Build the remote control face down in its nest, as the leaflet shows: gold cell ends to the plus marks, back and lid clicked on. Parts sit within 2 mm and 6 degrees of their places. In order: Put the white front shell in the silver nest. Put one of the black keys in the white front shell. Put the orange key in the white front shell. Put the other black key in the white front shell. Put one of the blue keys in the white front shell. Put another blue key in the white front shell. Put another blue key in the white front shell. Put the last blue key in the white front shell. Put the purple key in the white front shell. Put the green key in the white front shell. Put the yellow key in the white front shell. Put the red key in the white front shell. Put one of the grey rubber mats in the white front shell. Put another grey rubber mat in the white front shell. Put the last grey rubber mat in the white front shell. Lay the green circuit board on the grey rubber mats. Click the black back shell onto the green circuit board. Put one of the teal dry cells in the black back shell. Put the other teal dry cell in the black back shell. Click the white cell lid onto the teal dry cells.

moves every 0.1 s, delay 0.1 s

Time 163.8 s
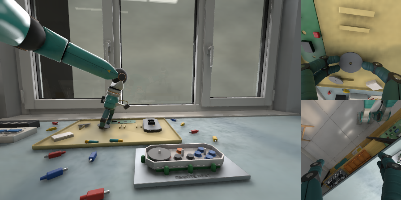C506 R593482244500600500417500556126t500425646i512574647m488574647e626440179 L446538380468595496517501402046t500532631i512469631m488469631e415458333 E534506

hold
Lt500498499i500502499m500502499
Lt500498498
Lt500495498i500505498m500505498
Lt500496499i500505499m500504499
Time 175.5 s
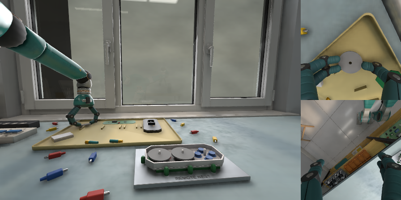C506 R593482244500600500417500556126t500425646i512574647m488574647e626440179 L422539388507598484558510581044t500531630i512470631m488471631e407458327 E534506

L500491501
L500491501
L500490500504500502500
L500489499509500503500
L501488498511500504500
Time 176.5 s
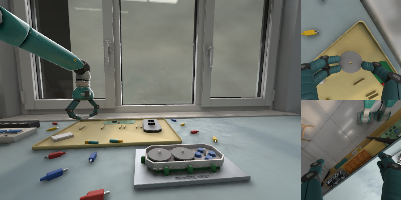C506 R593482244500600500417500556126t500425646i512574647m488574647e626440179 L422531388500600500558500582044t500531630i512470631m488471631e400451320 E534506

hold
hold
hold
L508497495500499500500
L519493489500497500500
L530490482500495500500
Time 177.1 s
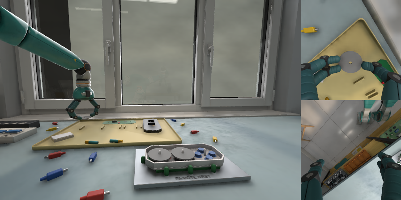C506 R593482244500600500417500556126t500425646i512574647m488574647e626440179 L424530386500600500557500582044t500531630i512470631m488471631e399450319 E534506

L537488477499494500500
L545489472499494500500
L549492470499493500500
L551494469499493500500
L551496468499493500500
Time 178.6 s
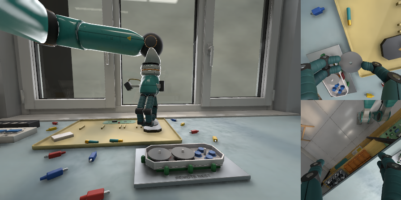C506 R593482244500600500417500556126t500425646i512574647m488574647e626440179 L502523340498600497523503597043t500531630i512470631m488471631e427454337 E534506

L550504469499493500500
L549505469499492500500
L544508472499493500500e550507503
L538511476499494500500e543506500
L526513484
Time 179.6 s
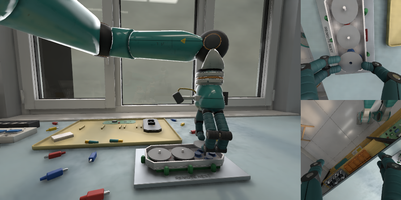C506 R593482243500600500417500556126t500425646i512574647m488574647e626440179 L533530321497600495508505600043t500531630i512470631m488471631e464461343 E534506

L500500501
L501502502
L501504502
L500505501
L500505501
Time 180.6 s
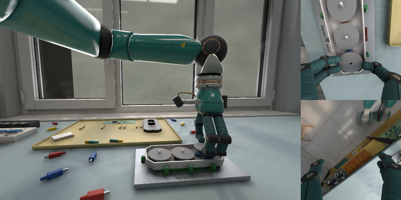C506 R593482244500600500417500556126t500425646i512574647m488574647e626440179 L534532322498600496508505600043t500531629i512470630m488471630e464462343 E534506

Lt500504501i500496502m500496501
Lt500504502i500496503m500496502
hold
Li500499501
Lt500502502
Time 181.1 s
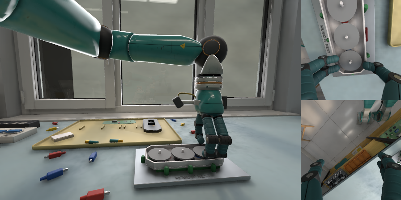C506 R593482243500600500417500556126t500425646i512574647m488574647e626440179 L533533322497600496508505600050t500534630i512466633m488467632e464463343 E534506

Lt500503502
hold
L499500501t500497499i500505497m500504498
L497494504500498500500t500488498i500512497m500511498
L492486508499495500500t500492499i500508499m500507499
L482483518499489500500t500499498i500500499m500500499
L472485529500484501500t500496500i500503500m500503500
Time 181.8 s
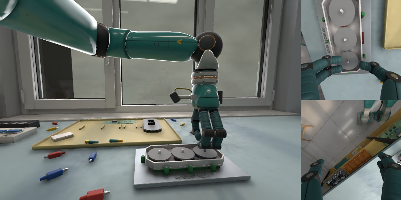C506 R593482243500600500417500556126t500425646i512574647m488574647e626440179 L531529324498600495503505600035t500526630i512474631m488475631e461461343 E534506

L464489537500480501500t500498499i500502499m500502499
L460493541500478500500t500495499i500505499m500504499
L459496542499480500500e456491493
L459498543500481500500
L459500543500481501500t500503501i500500501m500499501
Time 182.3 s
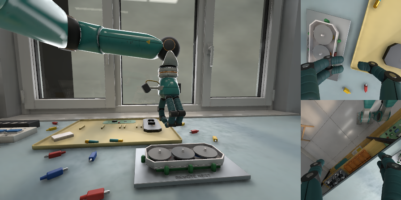C506 R593482244500600500417500556126t500425646i512574647m488574647e626440179 L511524344500600494467506594028t500523628i512477630m488477630e439456341 E534506

L458501543500479501500t500501500i500501500m500501500
L458501542500478500500t500500501i500501501m500501501
L459501542500479500500t500498500i500501500m500501500
L459501542500479501500
L459501543500479501500m500501500
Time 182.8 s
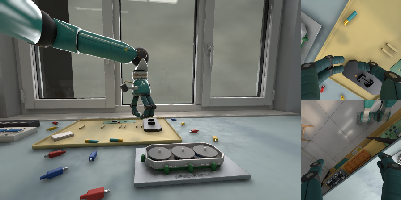C506 R593481244500600500417500556126t500425646i512574647m488574647e626440179 L488524367502600493433506574028t500523629i512478631m488478630e423455336 E534506

L458502542500480500500e490496495
L458503542500481500500e494498497
L459505542501480500500
L459509541501479501500
L463510537501480501500
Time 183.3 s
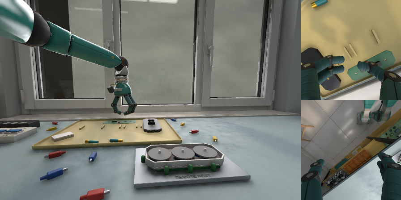C506 R593482244500600500417500556126t500425646i512574647m488574647e626440179 L463527391505600494409507540027t500522629i512478630m488478630e418456334 E534506

L468513531500482501500
L478515523500487500500
L487515514501492500500
L494509506
hold
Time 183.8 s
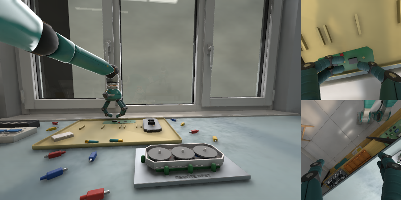C506 R593482244500600500417500556126t500425646i512574647m488574647e626440179 L453533401506600495402506520027t500522629i512478630m488478630e422461336 E534506

hold
L499505499
L498510499500501501500
L499511499
L500510500
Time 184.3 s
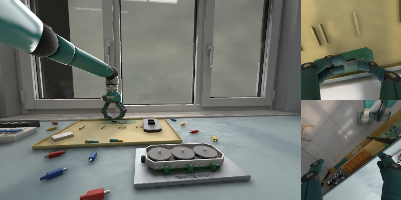C506 R593482244500600500417500556126t500425646i512574647m488574647e626440179 L452536401505600495402506521027t500522629i512478630m488478630e422462336 E534506

L500509500
L500508500
L500505500
hold
Lt500500501
L500503500500500500500t500497501i500503502m500504501
Lt500496500i500504501
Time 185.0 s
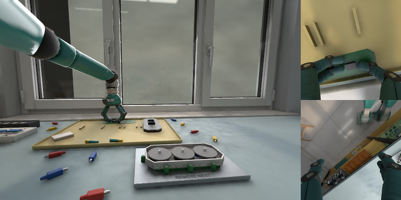C506 R593482244500600500417500556126t500425646i512574647m488574647e626440179 L452539401505600495402506521026t500522629i512479629m488478630e422463337 E534506

Lt500496500m500505500
Lt500497501i500504501m500505500
Lt500502501i500499501m500501500
Lt500500499i500500499m500502499
Lt500498499i500501499m500503498
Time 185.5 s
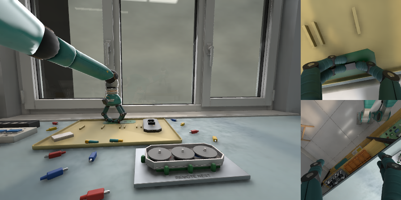C506 R593482244500600500417500556126t500425646i512574647m488574647e626440179 L452539401505600496402506521019t500519629i512484630m488482631e422463337 E534506

Lt500498499
Lt500497499i500502500m500504499
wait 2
L500498500
L500494500
L500490500
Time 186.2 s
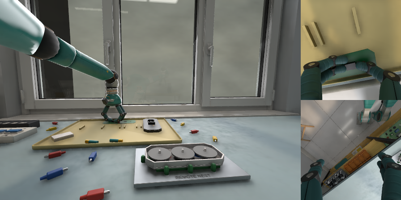C506 R593482244500600500417500556126t500425646i512574647m488574647e626440179 L452539401505600495402506521017t500519628i512486629m488483631e422463337 E534506

L500487499
L500484500
L500483501
L500489500
hold
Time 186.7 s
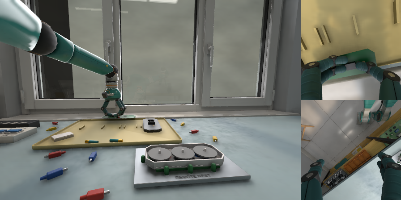C506 R593482244500600500417500556126t500425646i512574647m488574647e626440179 L452531401505600495402506521017t500519628i512486629m488483631e421461336 E534506

hold
hold
L505496495500506500500
L511493489500513500500
L516489483500520500500
L520487478500526500500
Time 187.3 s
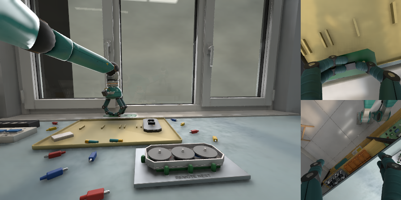C506 R593482244500600500417500556126t500425646i512574647m488574647e626440179 L454530399504600495405506530017t500519628i512486629m488483631e420459335 E534506

L523487474500531500500
L526490472499534500500e498490497
L527492470499535500500
L529494468500535500500
L530497466500534500500
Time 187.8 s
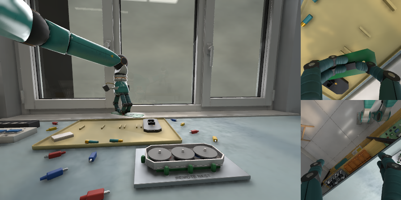C506 R593482244500600500417500556126t500425646i512574647m488574647e626440179 L467524385501600494437506577017t500519628i512486629m488483631e418455333 E534506

L532498465499534500500t500496499i500501500m500505498
L530499467499535500500
L527499470499535500500
L525500472499534500500
L526500472500534499500
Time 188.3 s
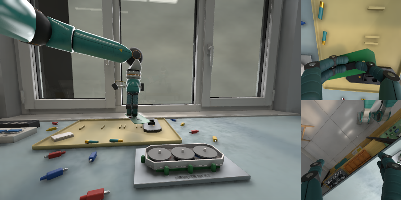C506 R593482244500600500417500556126t500425646i512574647m488574647e626440179 L482523368496600494496506600016t500518629i512487629m488483631e420455335 E534506

L528499470500535499500
L529498467499535500500e519500507
L531498465499534500500e521498507
L533499463500534500500
L534499462500534500500
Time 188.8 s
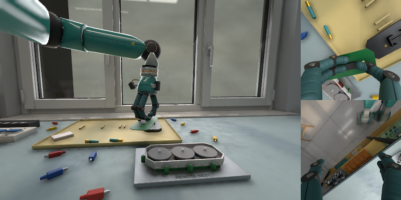C506 R593482244500600500417500556126t500425646i512574647m488574647e626440179 L500522350494600497563506578016t500518629i512487629m488483631e432455339 E534506

L533499463500534500500
L531500465500535500500
L527502468500535500500
L524505471499534500500
L523506474499533499500e529503501
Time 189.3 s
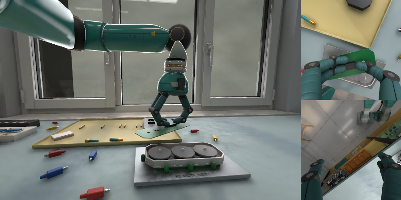C506 R593481244500600500417500556126t500425646i512574647m488574647e626440179 L516522331493600502597506524016t500518629i512487629m488483631e449457343 E534506

Re500498499 L522508476500530499500
L520510477500526499500
L513514484500517500500
L507512492500509500500
L501509497
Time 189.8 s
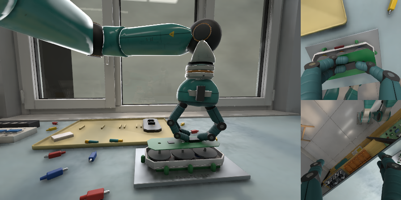C506 R593482243500600500417500556126t500425646i512574647m488574647e626440179 L526527321495600504598506480016t500518629i512487629m488483631e459461343 E534506

hold
hold
L499502504500500499500
L499504507
L499504505
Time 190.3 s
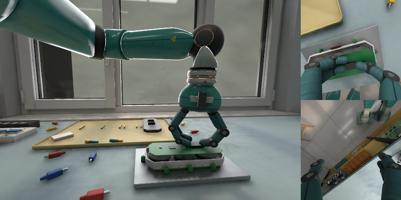C506 R593482243500600500417500556126t500425646i512574647m488574647e626440179 L526530321495600504597506477016t500518629i512487629m488483631e459463343 E534506

L500503501
L500503500
L500503500t500497499i500501500m500504498
Lt500499500m500502500
Lt500501500i500499500m500499500
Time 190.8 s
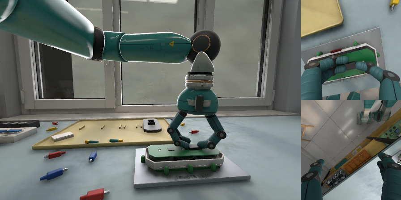C506 R593482244500600500417500556126t500425646i512574647m488574647e626440179 L526532322495600504597505477016t500518629i512487629m488483631e458464343 E534506

Lt500502500i500497500m500498500
Lt500504499i500495500m500496499
Lt500502500i500494501m500497500
Lm500498500
Li500497501
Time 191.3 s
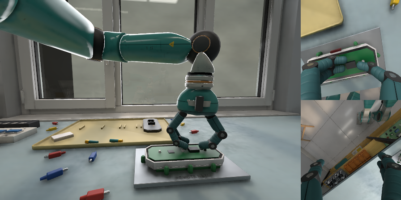C506 R593482244500600500417500556126t500425646i512574647m488574647e626440179 L526532322495600504597505478024t500522629i512482630m488479631e458464343 E534506

Lm500500499
hold
Li500499500
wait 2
L498492506500504500500t500508500i500491500m500492500
L495484513500508500500t500514503i500484506m500484506
L491481525500514500500t500514505e480486500
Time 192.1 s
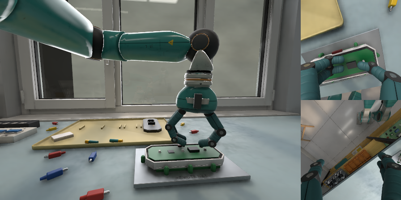C506 R593482244500600500417500556126t500425646i512574647m488574647e626440179 L525530324496600504596505474032t500525630i512476631m488476631e458463343 E534506

L486482536500519499500e473488499
L483486546499523499500e469492498
L481492552499525500500e472494497
L480496555500527500500
L479498555500529500500
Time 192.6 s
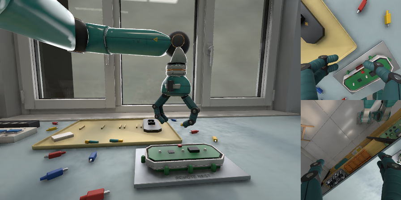C506 R593482244500600500417500556126t500425646i512574647m488574647e626440179 L517522346498600504579503439056t500537635i512464636m488464636e445458342 E534506

L479499554500529500500t500501501
L479498555500528500500
L479500555499527501500
L480502554500526501500
L483507547500524501500
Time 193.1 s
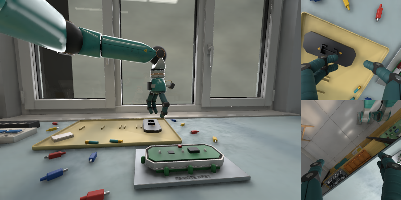C506 R593482243500600500417500556126t500425646i512574647m488574647e626440179 L505522375500600501539501408057t500538636i512464636m488464636e438459341 E534506

L485511540500522500500
L490514527500516500500
L494515516501510501500
L498510507501505501500
hold
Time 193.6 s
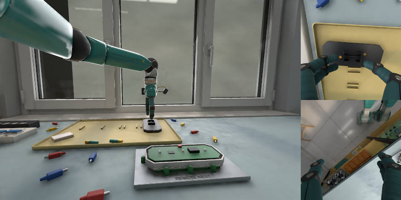C506 R593482243500600500417500556126t500425646i512574647m488574647e626440179 L499528391500600500511500401057t500538636i512464636m488464636e442464342 E534506

hold
hold
L501505497500501500500
L502510494
L502512495500501500500
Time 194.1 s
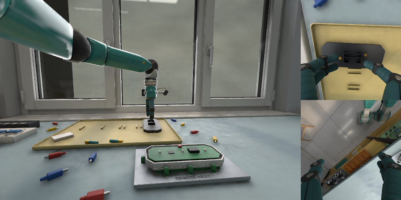C506 R593482243500600500417500556126t500425646i512574647m488574647e626440179 L499530390500600500509500400057t500538636i512464636m488464636e442465342 E534506

L501511497
L500510499
L500509500t500498497i500502497m500502497
L500506500t500497499i500501500m500502500
L500504500t500494498i500504499m500504499
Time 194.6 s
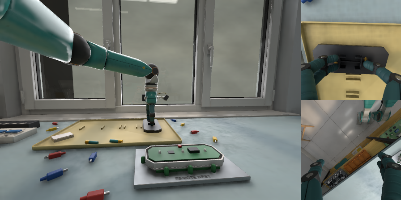C506 R593482243500600500417500556126t500425646i512574647m488574647e626440179 L500536389500600500508500400054t500536634i512465635m488465635e442467342 E534506

L500503500t500491498i500506500m500507500
Lt500490497i500508498m500508498
L500503499t500492497i500508498m500508498
Lt500492497i500508498
Li500508498m500508498
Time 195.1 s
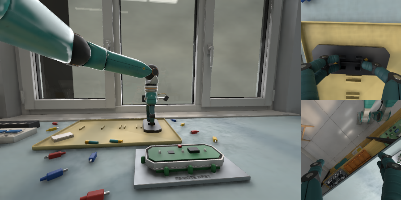C506 R593482243500600500417500556126t500425646i512574647m488574647e626440179 L500536389500600501509501400047t500532633i512467635m488467635e442467342 E534506

Lt500491497i500508497m500508497
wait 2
L500498499
L500495500
L500491500
L500490500
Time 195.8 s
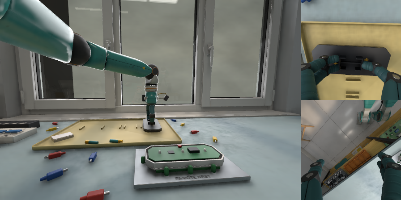C506 R593482243500600500417500556126t500425646i512574647m488574647e626440179 L500534389500600500508500400047t500532632i512468634m488468634e442467342 E534506

L500489500
L500488500
L500492500
L500497500
hold
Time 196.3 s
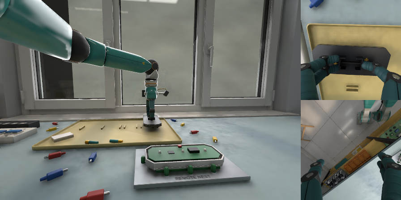C506 R593482243500600500417500556126t500425646i512574647m488574647e626440179 L500530389500600500509500400047t500532632i512468634m488468634e441465342 E534506

hold
L503492491500495500500
L505484481500488499500e491487498
L508478469500481499500
L510478458499475500500
L513484449499469500500
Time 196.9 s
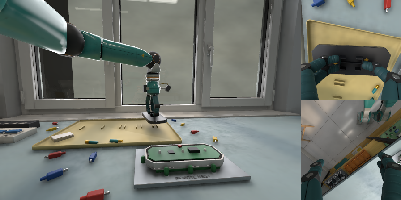C506 R593482243500600500417500556126t500425646i512574647m488574647e626440179 L503522376500600501534501406047t500532632i512468634m488468634e437459341 E534506

L515490443499465500500
L515495441499464499500
L515497442499464499500
L515498441499464500500e509495501
L515499439499465500500e515494502
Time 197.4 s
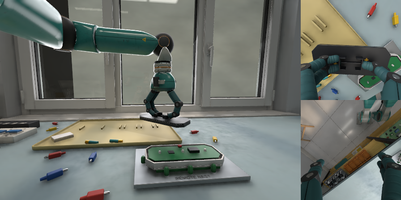C506 R593482244500600500417500556126t500425646i512574647m488574647e626440179 L510519349500600501580501440047t500532632i512468634m488468634e436457340 E534506

L515500439499465500500e520497503
L515502442498466500500e524501504
L513507449498469500500e526502503
L510512459499473500500
L506515474499482500500
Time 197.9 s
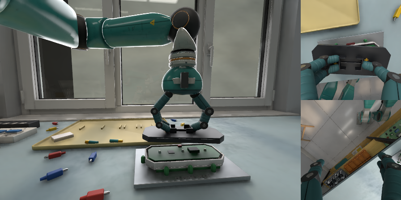C506 R593482243500600500417500556126t500425646i512574647m488574647e626440179 L519522318499600501600501501047t500532632i512468634m488468634e449456342 E534506

L503515487499490500500
L501510495
hold
hold
L500500500
L500500502
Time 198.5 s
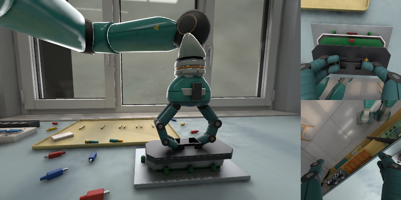C506 R593482244500600500417500556126t500425646i512574647m488574647e626440179 L520526314499600501600501510047t500532632i512468634m488468634e452459343 E534506

L499502508
L498503515
L498504515499499500500
L499504511
L500505505
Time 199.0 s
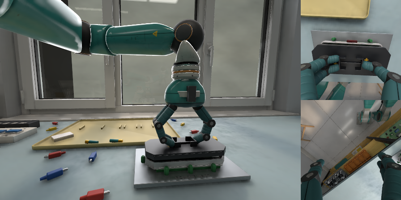C506 R593482244500600500417500556126t500425646i512574647m488574647e626440179 L519528320499600499599501511047t500532632i512468634m488468634e449460343 E534506

L500506502
L500507500
L500508500
L499511500
L499515500
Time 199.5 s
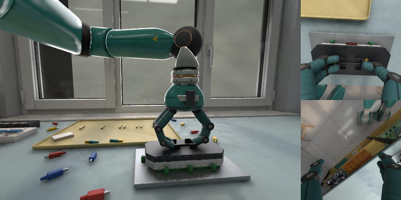C506 R593482243500600500417500556126t500425646i512574647m488574647e626440179 L519529320499600500599501511047t500532632i512468632m488468633e449461343 E534506

L499517500t500491496i500508498m500508498
L499519500
L499519500t500490496i500509498m500509498
L499517500
L499511500t500489497i500510499m500510499
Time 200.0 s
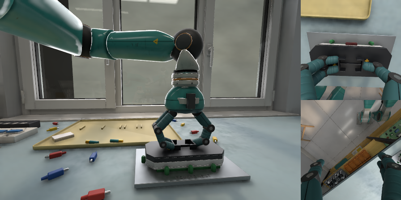C506 R593482243500600500417500556126t500425646i512574647m488574647e626440179 L519531320499600500599501511047t500532628i512468629m488468629e450462343 E534506

L499506500
L499500500
L499496500e499493499
L500494500e497493500
L500493501
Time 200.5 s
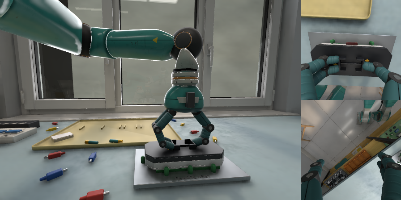C506 R593482244500600500417500556126t500425646i512574647m488574647e626440179 L519530320499600500599501511047t500532629i512468630m488469630e449461343 E534506

L499496500
L500496500
hold
hold
hold
L500502500
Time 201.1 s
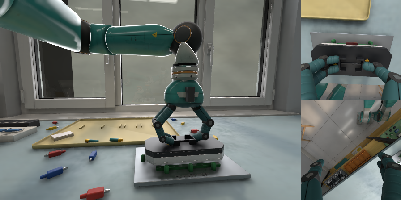C506 R593481244500600500417500556126t500425646i512574647m488574647e626440179 L519528320499600500599501511047t500532629i512468631m488469631e449459343 E534506

L500505500
L500505500
L500503500t500491498i500507498m500507498
Lt500497499i500503499m500503499
Lt500501500i500499500m500499500
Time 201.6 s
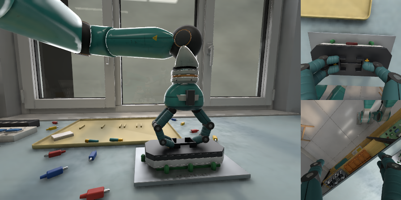C506 R593481244500600500417500556126t500425646i512574647m488574647e626440179 L519529320499600500599501511047t500533630i512468631m488469631e449460343 E534506

Lt500502499i500498502m500498502
Lt500503501i500496505m500497504
Lm500497504
Lt500503503i500495506m500496506
L499502500t500502502i500495506m500495506
